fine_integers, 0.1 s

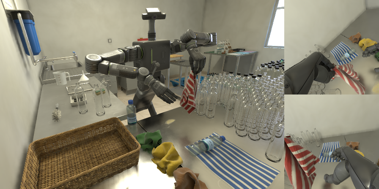R 432 -198 245, 27 68 -68, 93 -35 2, 59, tips 15 10 124, 21 84 125, 4 84 125, -13 85 122, -27 87 109. L 469 -58 373, 0 0 -100, -98 22 0, 0, tips 14 -41 122, 20 -52 126, 3 -50 126, -13 -47 122, -28 -49 109. Base. Camera 1023 -813 604, -77 52 -38, 57 82 -4
43217,-19771,24525,-20792,-14491,-9271,5937,1467,979,12423,2100,8422,12530,391,8410,12537,-1254,8457,12156,-2726,8691,10949,46862,-5786,37317,19594,-24545,32,0,1394,-4079,12249,2042,-5211,12606,269,-4969,12602,-1296,-4736,12200,-2781,-4853,10874,0,0,0

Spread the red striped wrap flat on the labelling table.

43128,-17423,24867,-20643,-13938,-9782,6112,1471,967,12422,2100,8522,12530,391,8510,12537,-1254,8557,12156,-2726,8791,10949,46867,-5784,37321,19593,-24546,36,0,1871,-6413,11169,1919,-3312,11793,468,-3984,12081,-1295,-4795,12198,-2769,-4921,10920,-8,6,0
